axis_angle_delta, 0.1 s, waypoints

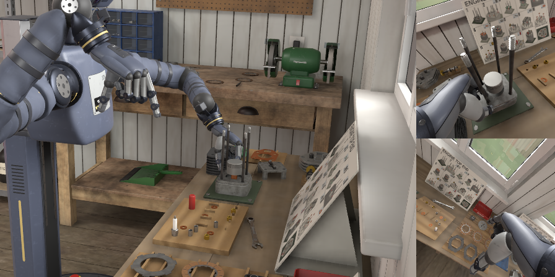R 372 -446 355, 0 5 -100, 100 -2 0, 72, tips 15 -12 123, 15 105 124, 6 44 75, -10 40 66, -22 39 60. L 492 106 51, -2 -37 -93, -100 5 0, 10, tips 15 -29 125, 15 -65 126, 7 -44 74, -9 -40 66, -21 -39 59. Base. Camera 720 -1410 608, -18 94 -29, 98 20 4

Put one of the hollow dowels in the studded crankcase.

right position: 1.6 2.4 -2.0; rotation: 0.99 0.10 -0.12 0.1; gripper: 7.2; thumb: 0.0 0.0 0.0; index: 0.0 0.0 0.1; middle: 0.0 0.0 -0.1; ring: 0.0 0.0 0.1; little: 0.0 0.0 0.0
left position: 0.1 0.1 0.0; gripper: 1.0; thumb: 0.0 0.0 0.0; index: 0.0 0.1 0.0; middle: 0.0 0.0 0.0; ring: 0.0 -0.1 -0.1; little: 0.1 0.0 0.0
base: 0.0 0.0 0.1
